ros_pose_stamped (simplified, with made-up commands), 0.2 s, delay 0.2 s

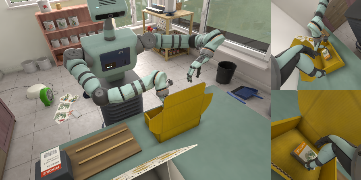R 525 132 850, 0 0 -100, 100 1 0, 63, tips 13 1 105, 18 77 105, 3 77 105. L 480 297 998, 6 -8 -99, -23 97 -9, 53, tips 13 -7 104, 18 -72 105, 4 -72 105. Base. Camera 1004 -216 1467, -75 27 -60, 41 91 -9
right_pose: {position: {x: 0.5247, y: 0.1323, z: 0.8500}, orientation: {x: -0.704, y: -0.710, z: -0.001, w: 0.000}}
right_gripper: {position: 0.0633}
right_thumb: {thumb_x: 0.0129, thumb_y: 0.0010, thumb_z: 0.1047}
right_index: {index_x: 0.0178, index_y: 0.0769, index_z: 0.1054}
right_middle: {middle_x: 0.0030, middle_y: 0.0771, middle_z: 0.1054}
left_pose: {position: {x: 0.4797, y: 0.2968, z: 0.9977}, orientation: {x: -0.119, y: 0.992, z: -0.045, w: 0.025}}
left_gripper: {position: 0.0529}
left_thumb: {thumb_x: 0.0128, thumb_y: -0.0067, thumb_z: 0.1043}
left_index: {index_x: 0.0176, index_y: -0.0722, index_z: 0.1054}
left_middle: {middle_x: 0.0035, middle_y: -0.0722, middle_z: 0.1051}
base: {forward: 0.0000, left: 0.0000, turn_left: 0.000}

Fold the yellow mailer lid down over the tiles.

right_pose: {position: {x: 0.5198, y: 0.1175, z: 0.8965}, orientation: {x: -0.642, y: -0.766, z: -0.003, w: -0.013}}
right_gripper: {position: 0.0531}
right_thumb: {thumb_x: 0.0130, thumb_y: 0.0062, thumb_z: 0.1047}
right_index: {index_x: 0.0177, index_y: 0.0713, index_z: 0.1054}
right_middle: {middle_x: 0.0030, middle_y: 0.0726, middle_z: 0.1054}
left_pose: {position: {x: 0.5000, y: 0.2892, z: 1.0055}, orientation: {x: 0.024, y: 0.996, z: -0.047, w: 0.068}}
left_gripper: {position: 0.0533}
left_thumb: {thumb_x: 0.0129, thumb_y: -0.0064, thumb_z: 0.1043}
left_index: {index_x: 0.0181, index_y: -0.0726, index_z: 0.1054}
left_middle: {middle_x: 0.0036, middle_y: -0.0724, middle_z: 0.1050}
